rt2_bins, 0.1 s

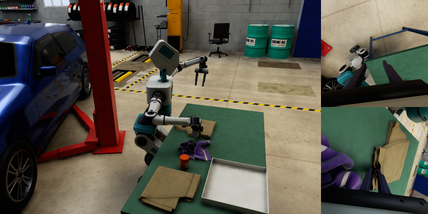R 377 -404 32, 14 63 -77, 17 75 64, 19. L 396 332 169, -13 -35 -93, 93 -36 0, 64. Base. Camera 301 -2025 1022, -12 90 -42, 99 12 -3

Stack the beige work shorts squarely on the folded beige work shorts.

0 127 124 135 117 132 128 217 128 128 128 128 128 128 128 128 128 128
